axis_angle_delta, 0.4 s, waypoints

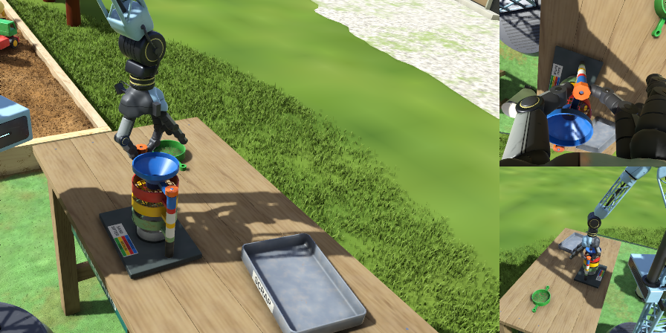R 307 452 980, 1 0 -100, 18 98 0, 25, tips 0 -28 175, 30 114 166, 0 20 177, -30 113 167. Base. Camera 1096 -392 1652, -41 75 -52, 83 54 12

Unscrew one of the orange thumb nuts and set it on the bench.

position: 0.2 0.0 0.1; rotation: 0.00 0.00 1.00 44.0; gripper: 1.2; thumb: 0.0 -0.1 0.0; index: 0.0 0.1 -0.1; middle: 0.0 0.0 0.0; ring: 0.0 0.1 -0.1
base: 0.0 0.0 0.0
